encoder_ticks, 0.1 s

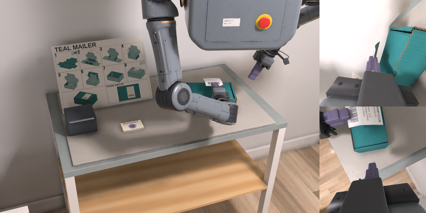R joints 71 56 -112 111 -37 -6 46, 363 -186 155, 1 42 -91, 100 -3 0, 0. L joints -23 -4 -51 74 55 33 -80, 314 -10 139, 100 -2 0, 0 0 -100, 0. Torso joints 686. Base. Camera -1185 290 1016, 84 -3 -55, -4 -100 0
2854,2687,769,3305,1626,1982,2575,0,1785,2008,1462,2892,2679,2421,1136,0,686,0,0,2048

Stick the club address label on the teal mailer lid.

2853,2687,769,3305,1626,1982,2575,0,1797,1986,1466,2859,2675,2429,1139,0,687,0,0,2048
